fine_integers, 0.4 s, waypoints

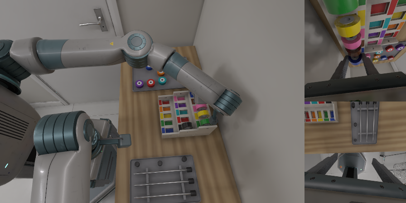R 442 -5 1061, 0 0 -100, 0 -100 0, 128. L 766 351 933, -12 63 -77, -98 -18 1, 48. Base. Camera 600 -58 1556, -8 47 -88, 99 11 -3
44238,-540,106091,31399,-7,-33,12800,76627,35096,93330,-19966,16713,7311,4850,0,0,0

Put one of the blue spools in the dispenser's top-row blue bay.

44241,-554,106091,31404,-6,-16,12800,76608,35152,92119,-19951,16721,7316,4456,0,0,0
